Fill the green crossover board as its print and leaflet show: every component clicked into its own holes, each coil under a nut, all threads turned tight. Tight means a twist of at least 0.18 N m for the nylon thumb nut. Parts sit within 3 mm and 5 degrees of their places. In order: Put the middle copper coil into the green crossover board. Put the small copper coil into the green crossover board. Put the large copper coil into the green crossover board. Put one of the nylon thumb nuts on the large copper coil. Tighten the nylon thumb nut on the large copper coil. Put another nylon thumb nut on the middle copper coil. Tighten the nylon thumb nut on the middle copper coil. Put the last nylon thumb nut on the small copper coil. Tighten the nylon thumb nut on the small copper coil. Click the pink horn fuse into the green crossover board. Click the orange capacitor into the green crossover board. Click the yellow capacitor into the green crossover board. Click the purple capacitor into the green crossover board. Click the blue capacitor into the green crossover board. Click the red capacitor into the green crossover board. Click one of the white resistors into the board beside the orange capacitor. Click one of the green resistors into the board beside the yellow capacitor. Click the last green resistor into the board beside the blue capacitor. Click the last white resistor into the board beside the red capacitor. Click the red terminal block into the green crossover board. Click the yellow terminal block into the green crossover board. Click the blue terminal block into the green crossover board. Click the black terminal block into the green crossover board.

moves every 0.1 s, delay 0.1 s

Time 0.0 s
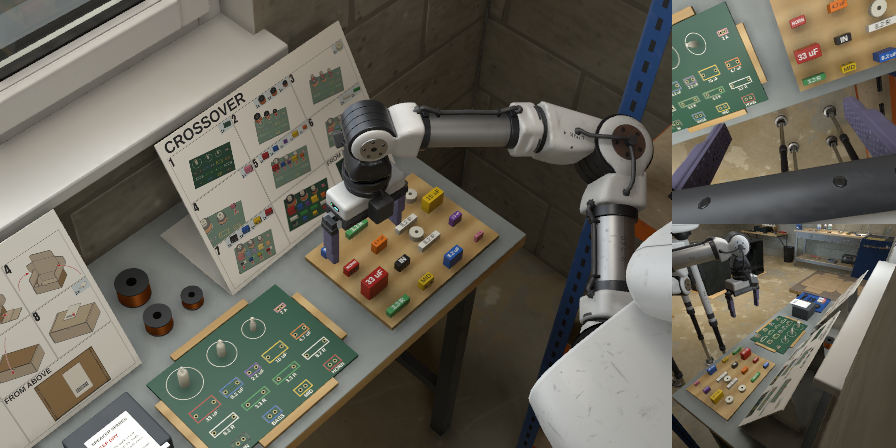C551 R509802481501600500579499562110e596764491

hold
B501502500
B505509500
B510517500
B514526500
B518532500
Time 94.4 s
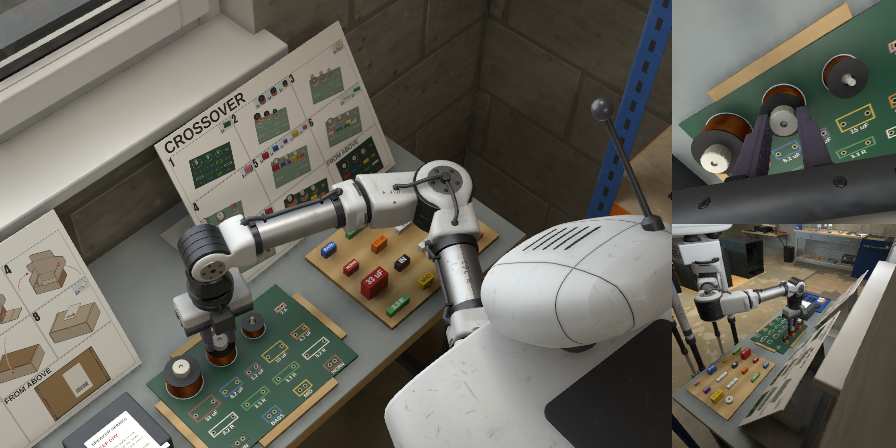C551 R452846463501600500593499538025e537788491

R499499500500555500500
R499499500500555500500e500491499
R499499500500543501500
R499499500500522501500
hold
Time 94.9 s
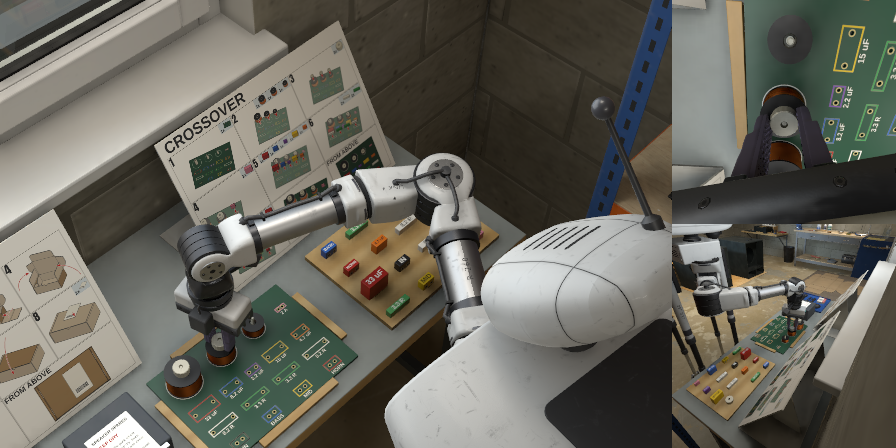C551 R452846463501600500586499449026e537785491

hold
R499499500500501500510
R499499500500501500509
hold
hold
hold
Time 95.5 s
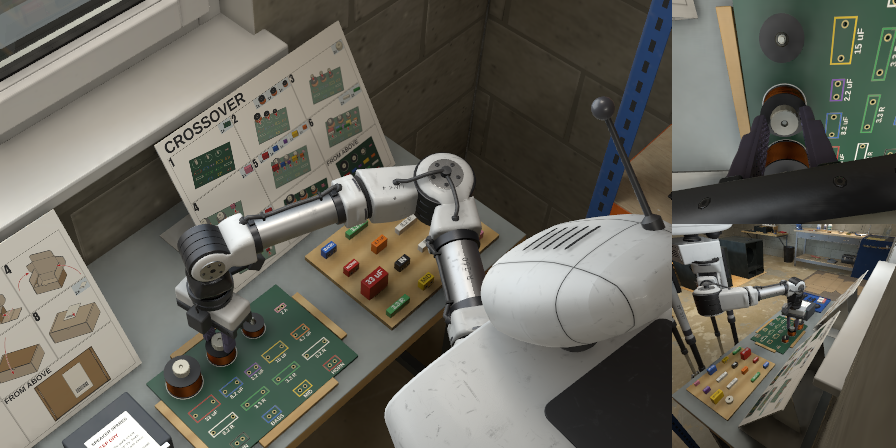C551 R452846463501600500583499444031e537785491

hold
R501499500
R501491501
R502484502500498500500
R510484511500492500500
R521488522500485500500e526495501
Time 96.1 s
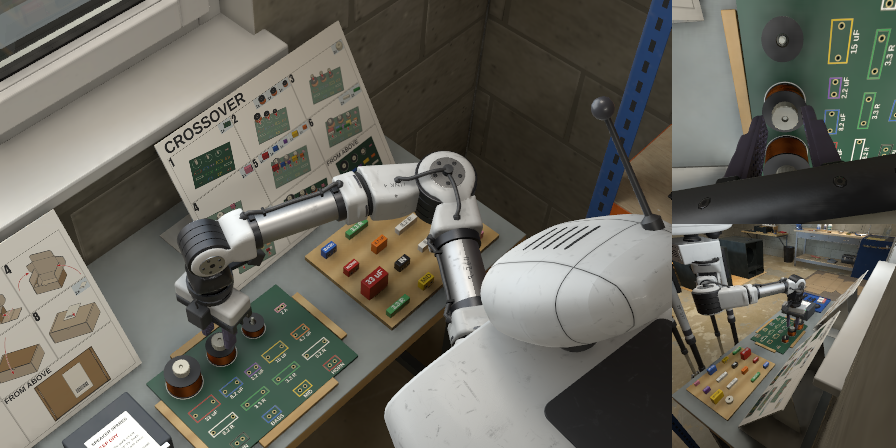C551 R452842463501600500583499445034e538783491

R531494532500478500500
R537497538500472500500
R540500541500470500500
R541501542500470500500e545507496
R540500542501470500500
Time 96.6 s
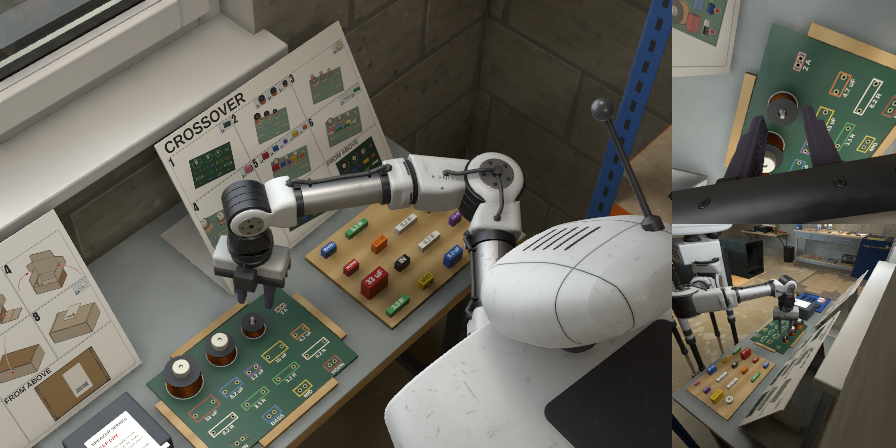C551 R468839480500600500599500483034e557785491

R540500542501470499500
R540500541500470499500
R540501541500470499500e532506491
R541500541500470499500e530504490
R541500542501470500500e527506490
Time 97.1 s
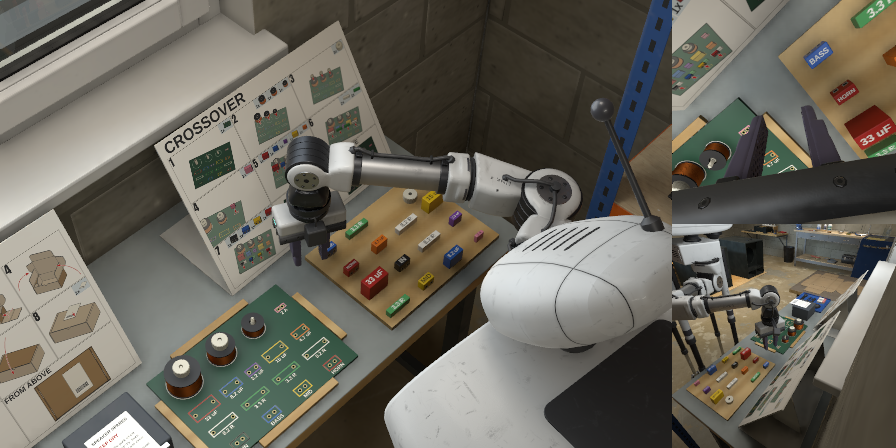C551 R488839499500600500595500532034e578790487

R540500542501470500500e524504490
R540500541501470499500
R540500541500470499500
R540500541500470499500e514504493
R540501541500470500500e511500494
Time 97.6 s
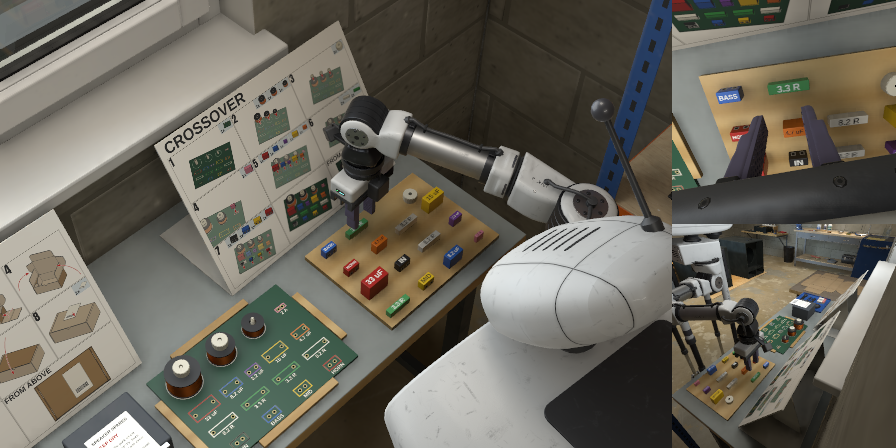C551 R511839524500600500560500580034e590793482

R539501540501470500500e509500495
R534504535501474499500e504502498
R527508528501479499500e502504499
R516514517501487500500e500507501
R507518508e500509501
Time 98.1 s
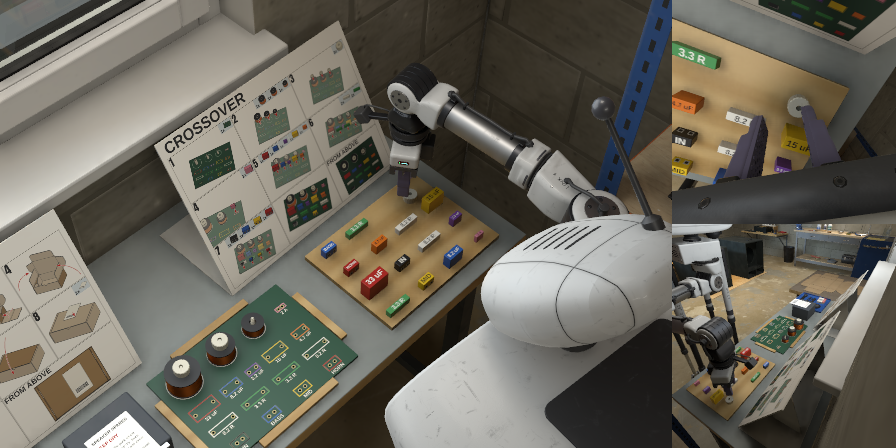C551 R529840541501600500519500598034e593794480

R502516502500499499500
R500510500
hold
hold
hold
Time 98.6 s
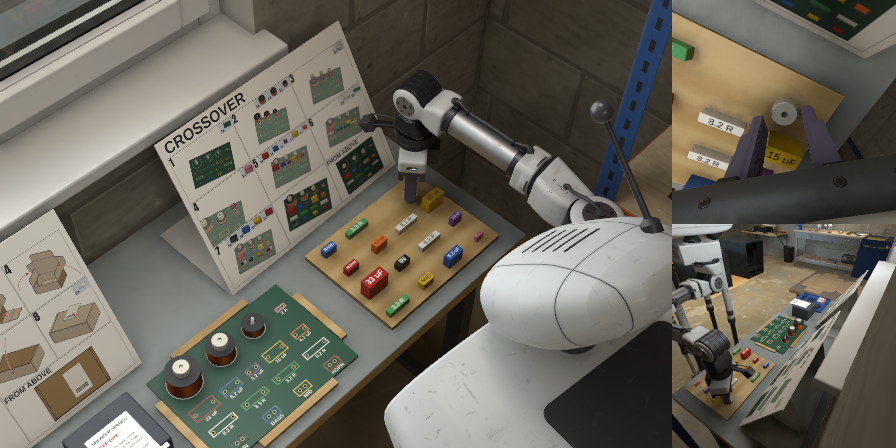C551 R532847545501600500511500599034e593797480

hold
R500500500
R500501500
hold
R500501500
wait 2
R500506500
R500512500
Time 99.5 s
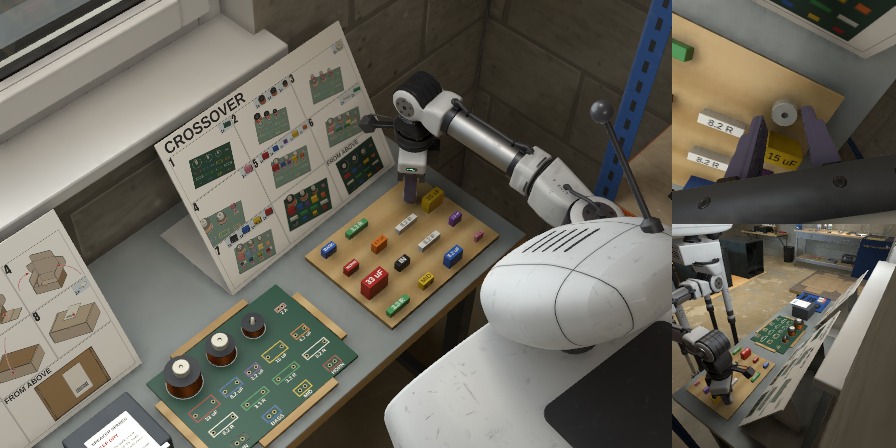C551 R532847545501600500511500599034e593797480

R500514500
R501511500500500500466
R501507500
hold
hold
